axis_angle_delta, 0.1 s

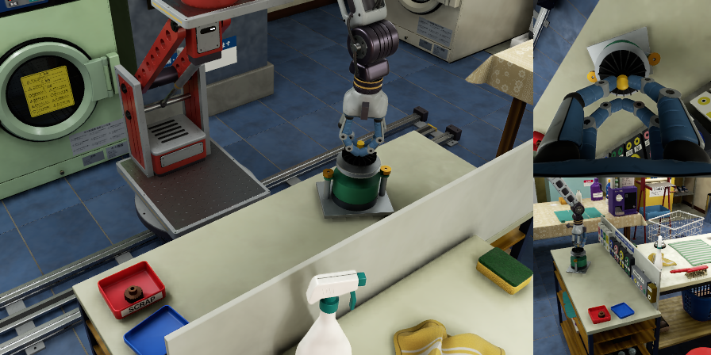R 791 18 170, 0 1 -100, 70 71 0, 11, tips 18 -12 146, 18 14 146, -18 4 142, -18 -5 143. Base. Camera 1548 -766 911, -65 45 -61, 57 82 0

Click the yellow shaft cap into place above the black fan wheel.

position: 0.0 0.0 -1.1; rotation: -0.73 -0.65 -0.20 0.3; gripper: 0.0; thumb: 0.1 3.2 -2.0; index: 0.0 -4.4 -3.0; middle: 0.0 -3.3 -2.5; ring: 0.0 3.4 -2.6
base: 0.0 0.0 0.0
